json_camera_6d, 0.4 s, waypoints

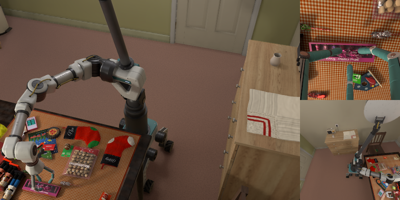R -539 422 1576, 0 69 72, 75 48 -46, 44, tips 0 -28 199, 24 14 199, -25 14 199. Base. Camera 2228, -1 -69 -72
{"arm": {"position": [-0.539, 0.422, 1.576], "rotation": [0.663, -0.544, 0.514, 0.749, 0.477, -0.460], "gripper": 0.044, "thumb": [0.000, -0.028, 0.199], "index": [0.024, 0.014, 0.199], "middle": [-0.025, 0.014, 0.199]}, "base": [0.000, 0.000, 0.000]}

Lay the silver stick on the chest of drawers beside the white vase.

{"arm": {"position": [-0.470, 0.397, 1.563], "rotation": [0.656, -0.550, 0.517, 0.754, 0.472, -0.456], "gripper": 0.039, "thumb": [0.000, -0.026, 0.199], "index": [0.021, 0.012, 0.198], "middle": [-0.021, 0.012, 0.198]}, "base": [0.000, 0.000, 0.000]}
